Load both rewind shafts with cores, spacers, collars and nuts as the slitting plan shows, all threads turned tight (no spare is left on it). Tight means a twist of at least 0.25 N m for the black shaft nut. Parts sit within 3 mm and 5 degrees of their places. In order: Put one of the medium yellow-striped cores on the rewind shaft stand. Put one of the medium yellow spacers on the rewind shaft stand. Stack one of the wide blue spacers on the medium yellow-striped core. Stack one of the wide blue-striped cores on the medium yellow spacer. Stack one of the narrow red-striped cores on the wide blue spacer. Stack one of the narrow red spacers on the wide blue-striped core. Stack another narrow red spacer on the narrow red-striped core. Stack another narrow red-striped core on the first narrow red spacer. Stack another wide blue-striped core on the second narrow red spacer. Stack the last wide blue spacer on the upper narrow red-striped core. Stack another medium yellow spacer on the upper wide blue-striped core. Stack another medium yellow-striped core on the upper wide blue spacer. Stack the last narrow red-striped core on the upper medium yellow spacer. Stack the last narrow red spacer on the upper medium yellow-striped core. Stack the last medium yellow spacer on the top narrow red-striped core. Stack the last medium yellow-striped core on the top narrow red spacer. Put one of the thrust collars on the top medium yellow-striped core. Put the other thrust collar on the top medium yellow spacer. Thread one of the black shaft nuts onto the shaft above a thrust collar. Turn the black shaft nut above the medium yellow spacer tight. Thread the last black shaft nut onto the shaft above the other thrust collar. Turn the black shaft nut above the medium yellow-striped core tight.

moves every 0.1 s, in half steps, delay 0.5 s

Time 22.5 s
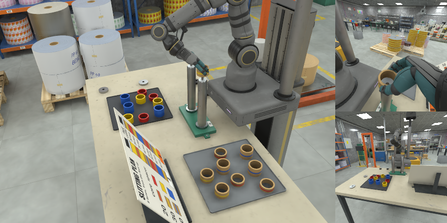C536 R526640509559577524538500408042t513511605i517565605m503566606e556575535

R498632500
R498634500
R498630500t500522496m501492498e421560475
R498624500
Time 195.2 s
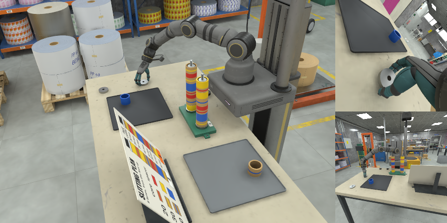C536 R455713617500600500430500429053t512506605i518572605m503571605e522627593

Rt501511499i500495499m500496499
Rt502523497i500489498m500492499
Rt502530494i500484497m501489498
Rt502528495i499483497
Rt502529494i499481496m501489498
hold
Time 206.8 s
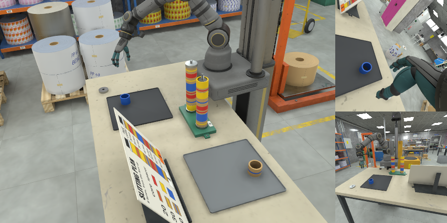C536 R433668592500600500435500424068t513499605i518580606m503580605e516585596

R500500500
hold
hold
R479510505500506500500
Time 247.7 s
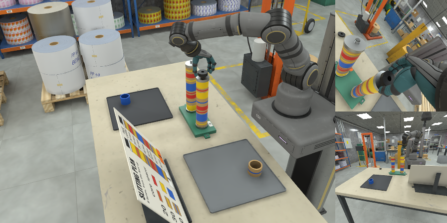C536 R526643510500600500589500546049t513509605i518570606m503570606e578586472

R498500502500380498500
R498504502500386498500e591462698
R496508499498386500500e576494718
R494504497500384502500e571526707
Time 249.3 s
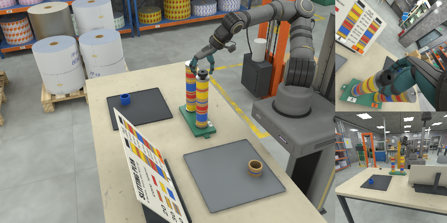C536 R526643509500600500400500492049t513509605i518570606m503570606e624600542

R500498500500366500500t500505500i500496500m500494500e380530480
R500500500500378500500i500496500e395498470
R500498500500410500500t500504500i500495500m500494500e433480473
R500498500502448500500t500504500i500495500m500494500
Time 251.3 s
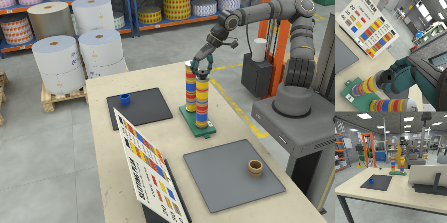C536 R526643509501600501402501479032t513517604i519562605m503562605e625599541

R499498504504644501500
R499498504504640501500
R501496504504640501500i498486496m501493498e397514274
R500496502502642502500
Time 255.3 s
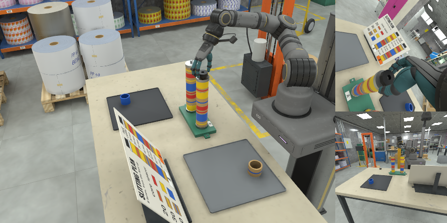C536 R526643510500600500431500428048t513509605i517570605m504570605e615620553

R500498500502542498500t500500499i500499500m500499500
R500500500502582500500t501508499i500495499m500497499
R498500500502616500500t502517497i500489498m500493498e602458504
R498500500500636500500t503524494i500484496m500491497
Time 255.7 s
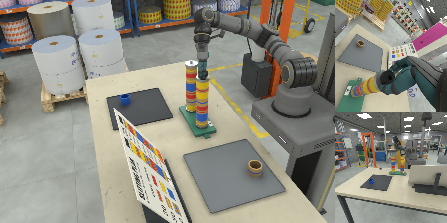C536 R526644509499600499481499402038t513514605i517564605m504564606e599628553

R498500500500646502500
R498500500498648502500t502523494i499483496m500491498e591370438
R498500500500648502500
R496500499500648502500
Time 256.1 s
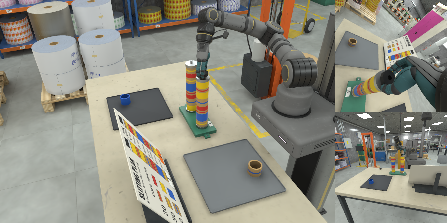C536 R526644509500600501454501411036t512515604i518563606m504563606e603626554

R496500501500648502500t503523494
R496500503500648502500
R497500504502648502500
R497500504502648502500
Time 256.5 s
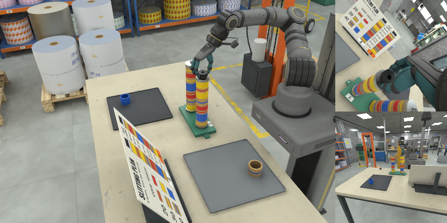C536 R526644509501600500403501476033t513517604i519562605m503562605e621610549

R497500504504634501500
R497500504502616500500
R499498504502600500500
R499496504502604502500e426522296
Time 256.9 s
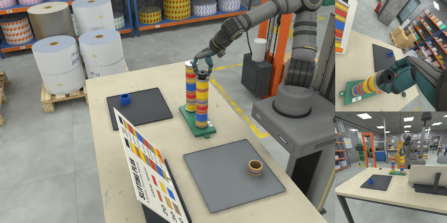C536 R526644509501600499419501559033t513516605i519562605m503561605e622585528

R499496504502618502500
R497500504502628502500e381570367
R497500504500630500500
R499500504498608500500t501513498i499492498m500497499
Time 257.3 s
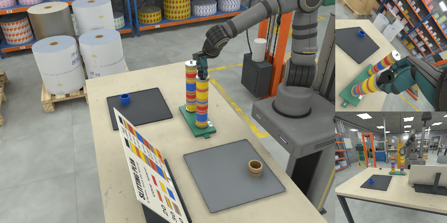C536 R526644509501600499483501599033t513515605i518561605m503560605e608574500

R499500504498572500500t501500500i501500500m500499500
R499500504498538500500t502499500i500501500m500501500
Rt502498500i500502500m500501500
Rt502499500i500502500m500502500
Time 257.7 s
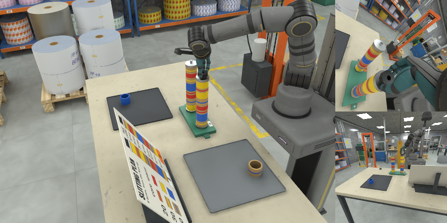C536 R526644509499600501550500586033t513515605i518561606m503560605e593580469

Rt502498500i500503500m500503500
Rt501494500i500508500m501509500
Ri499507500
Rt500498500
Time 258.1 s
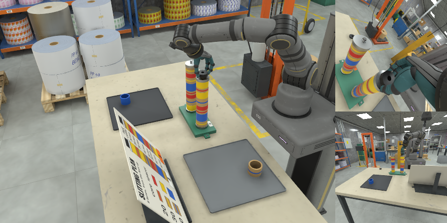C536 R526644510500600500581500558036t511512605i519562606m503561605e580588464

Rt499501500m500502500
Re504492513
Re506484527
Re509478538
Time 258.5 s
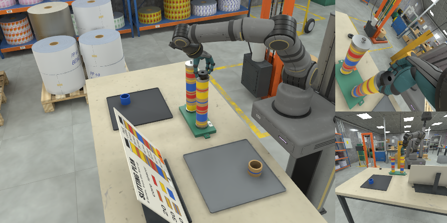C536 R526644510500600500582500557045t513509605i519567606m503567606e579588464

Re509478542
Re507482535
hold
hold
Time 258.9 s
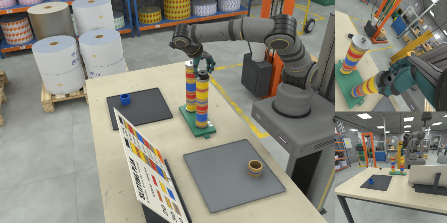C536 R526644510500600500582500557049t513508605i518570606m503570605e579588465

hold
hold
R500500500500460500500e527490481
R498498500500416500500e560478474
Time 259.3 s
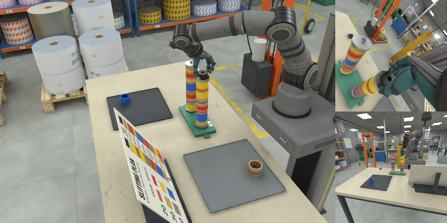C536 R526644510500600500582500557049t513508605i518570606m503570605e581585471

R500498500500380498500
R500496502500366498500
R500500502500368498500
R498504500500374498500e601462695
R496508497498374500500e585496727
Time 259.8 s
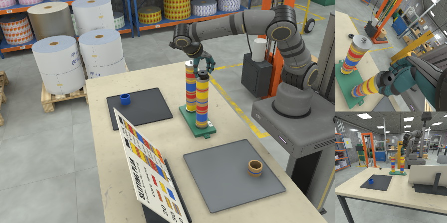C536 R526644510499600500579500561049t513508605i518570606m503570605e582584472

R494504497498368502500e581532723
R494498497497362504500
R498496498500358502500
R498496498500356502500
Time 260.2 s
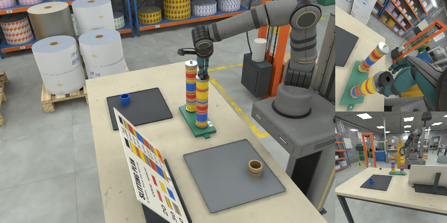C536 R526643510500600500517500599049t513508605i518570606m503570605e600575478

R500498500500356502500e550622636
R500500500498356502500
R498500500498356502500
R498500500498356500500
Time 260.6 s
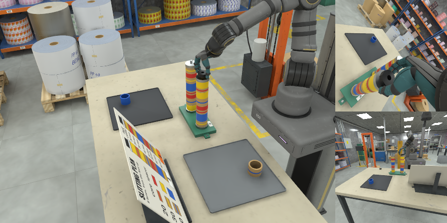C536 R526644510501600499443501582049t513508605i518570606m503570605e614578515

R498502500500354500500
R500502500500358500500t500504500i500496500m500495500
R500502500500364500500
R500500498498388500500i500496500m500495500e405550503
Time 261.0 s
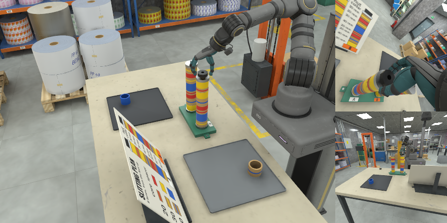C536 R526644509501600500401501510049t513508605i518570606m503570605e624597540

R500500498498426500500t500504500i500495500m500495500
Rt500504500i500495500m500494500
R500498500502494500500t500504500i500494500
R498498500502528498500t500505500i500499500m500499500
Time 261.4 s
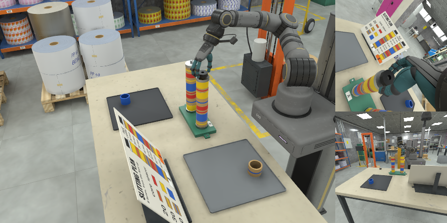C536 R526644509500600500427500432048t513509605i518570606m503570605e614620553

R498500500502568498500t500504499i500496499m500498499e558478504
R498500500502604500500t501513497i500491498m500495498
R498500500502628500500t502521494i499485496m500491497
R498498502500638502500t502523494i499484496m500491497e602396459
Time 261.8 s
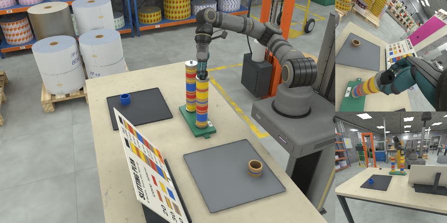C536 R526644509500600499470499405038t513513605i518564606m503563606e601627553

R498498502500642502500i499483496m500490497
R496498501500644502500
R496500503500644502500e524350382
R497500504502644502500
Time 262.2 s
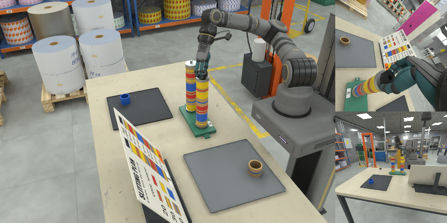C536 R526644509501600501442501418035t513515605i518563605m503563605e609623554

R497500506502644502500
R499500506502646500500
R499500506502646500500
R499498506504644501500
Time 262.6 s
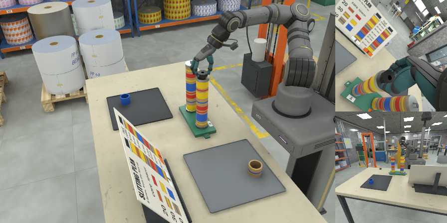C536 R526644509501600500401501487032t513517604i519562605m503562605e624602544

R501498504504638501500
R503496504506636501500e405502273
R501496504504638503500t499524493i498486496m501494498
R502498502502638500500e378564353
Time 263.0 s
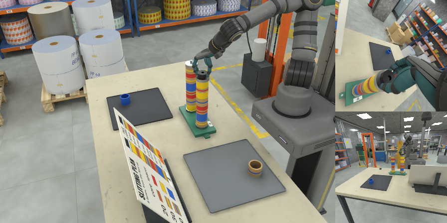C536 R526644509501600499425502566032t514516605i519561605m503561605e619581521

R502500502502634500500
R502500502500616498500t500515497i499492498m500496499e392572445
R502498500500580498500t502502500i500499500m500499500
R502498500500544500500t502499500i501501500m500501500
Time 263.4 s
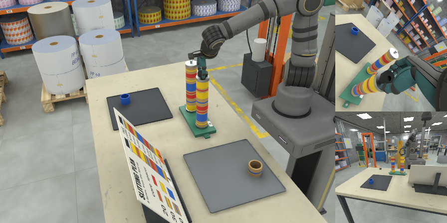C536 R526644510501600499498501600032t514515605i519560605m503560605e604573487

R500498500500518500500t502498500i500501500m500501500
Rt502498500i500502500m500502500
Rt501498500i500503500m500502500
R500500500t500494500i500508500m500507500
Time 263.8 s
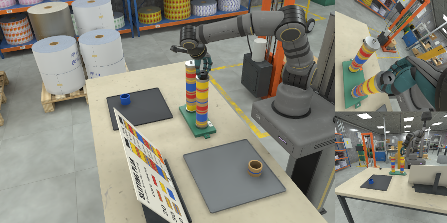C536 R526644510500600500569500572033t512514604i518560605m503560605e584585467

Rt499496500m500507500
Ri499506500m500506500
Rt499500500i499502500
R500500500500486500500
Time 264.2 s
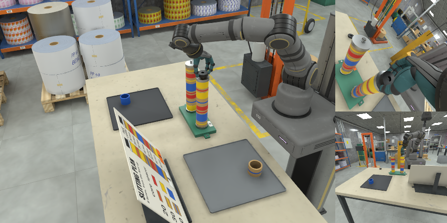C536 R526644510500600500582500557037t514512604i519562605m503562605e579588465

R500500500500450500500
R502498500500412500500e579452513
R504496501500382500500
R502498502500378500500e618430582
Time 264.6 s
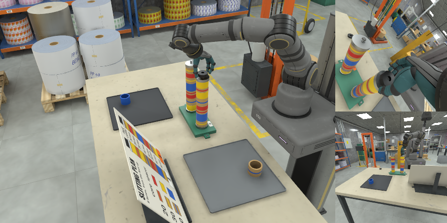C536 R526644510500600500582500557049t513508604i519569605m503569605e579588465

R500500502500392500500
R498506502500410498500
R498508500500422498500e553484681
R496508499498414498500e547508690
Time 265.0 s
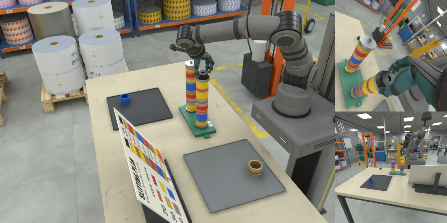C536 R526644510500600500566500575049t513508604i518570605m503570605e585585465

R494500501498396502500e564534686
R496494501498378502500
R496494501499368504500
R496496501500364502500
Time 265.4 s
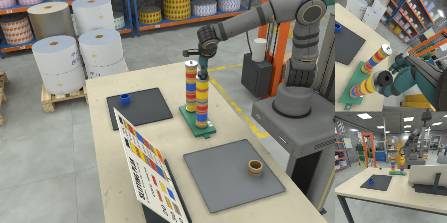C536 R527643510500600500506500600049t513508604i518570605m503570605e603574483

R496498499500364502500
R498500500498362500500e537618612
R496500499498362500500
R496500499498362500500
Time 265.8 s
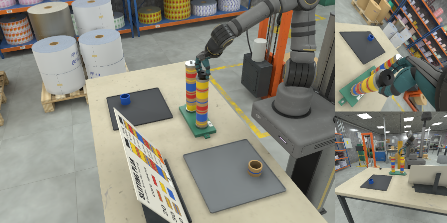C536 R526645510501600499449501586049t513508604i518570605m503570605e613578515

R496502497500362502500
R496502497500364502500t500505500i500495500m500495500
R496502497500370502500e405594532
R496502497498394500500t500505500i500495500m500495500
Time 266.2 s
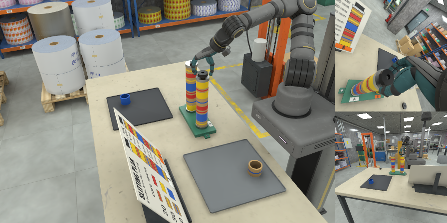C536 R526644510501600500402501522049t513508604i518570605m503570605e623596539

R498500498500430500500t500505500i500495500m500495500
R500500498500464500500t500504500i500495500m500495500
R500498500502484500500t500504500i500495500m500495500
R500500500t500501500i500500499m501500500
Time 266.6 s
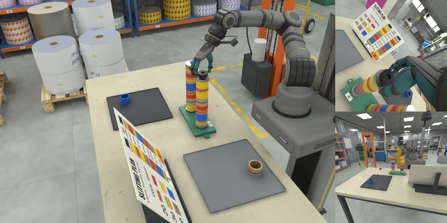C536 R526644510500600500417500444048t513509605i518569605m503569605e617617552

R500500500500504498500t500509499i500494499m501498499
R500500500500528498500t501518496i500487497m501494498
R500500500500562500500t502525493i499482496m500491497e553474499
R500500502502594500500
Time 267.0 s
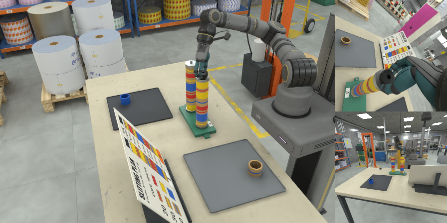C536 R526644510500600500454499411036t513515605i518564606m503563605e605626554

R500498502502614500500t503525492i499481495m500490497e588426477
R500498502500624500500
R500500502500628502500
R500500502500630502500t505524493e546366413
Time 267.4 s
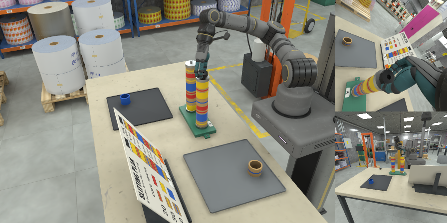C536 R526644510500600500452500412033t512516605i518563605m504562605e606625554

R500500502502630502500
R499500504502630500500t508525493m500491498
R499500504502630500500
R499500504502626500500
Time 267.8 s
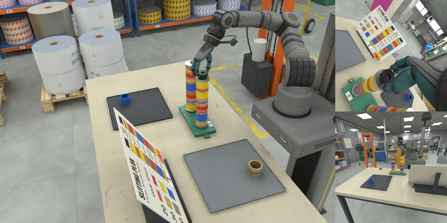C536 R526644510501600501410501456031t511518604i519562605m503561605e619614551

R499500504502618502500t509525492i497482495
R502500502502606500500
R502500502502592500500
R502498502502578500500t510527492m501493498
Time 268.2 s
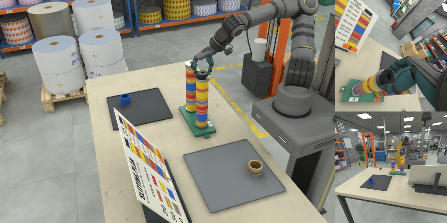C536 R526644510501600500404501529031t509518604i520562605m503560605e624591534

R500498502502562500500
R500498502502544500500t511527492
hold
Rt513527492
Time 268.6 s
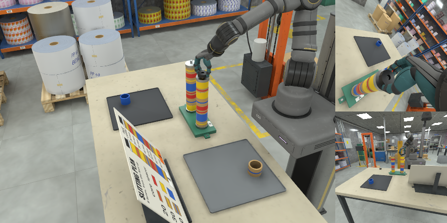C536 R526644510500600499446501584031t509516604i520561605m503559605e614577514

R500498502500504500500
Rt514527491
hold
R500500502500510500500t515527491i497483495
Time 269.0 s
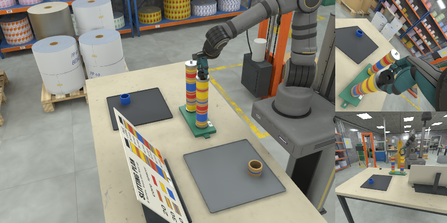C536 R526644510500600500482500598031t508516604i520561605m504559605e607574499

R499500504500524500500
R500498502500536500500
R498498502500542500500e472506407
R498498502500534500500t515528491m499494498
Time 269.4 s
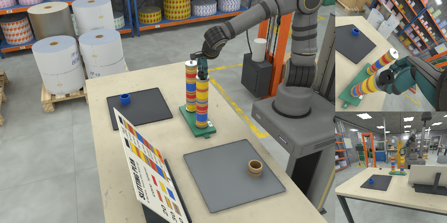C536 R526644509500600500485500599031t509516604i520561605m504559605e607573497

R500498502500522500500
hold
hold
hold
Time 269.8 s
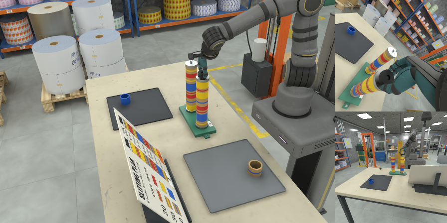C536 R527644510500600500495500600031t510516604i519561605m504559605e605573490

R498500502500496500500t510515497i498491498m500497499
R498500502500486500500t499500500i500499500m501500500
R500498502500480500500t500499500i500501500m500501500
R500498502500480500500t501498500i500502500m500502500
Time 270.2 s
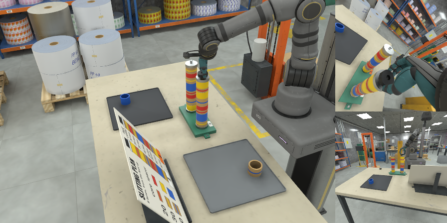C536 R527644510500600500509500600031t508516604i520561605m503559605e602574482

R500500502500484500500t501499500i500502500m500503500
R498500500500488498500t501498500i500503500m500503500
R498500500t502493500i499508500m500509500
Rt504490500i499510500m500511500
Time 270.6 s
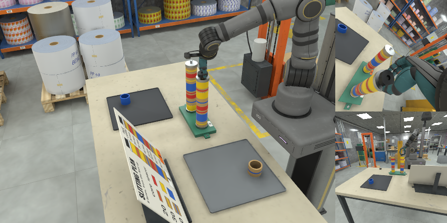C536 R527644510500600500503500600033t507515604i520561605m503559605e603574484

Rt504493500i498507500
Rt503497500
Rt502501500
R498500500500498500500t501504500i500498500m501498500
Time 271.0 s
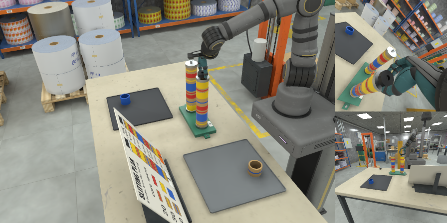C536 R527644510500600500494500600038t508512604i520564605m503562605e605573491

R498500502500486500500t501507500i500497500
R500500502498472500500t501503500i500498500
R500500502498462500500t500506500i500495500m500495500
R498500502500460500500i500495500
R498500500500470500500t500505500i500495500m500495500
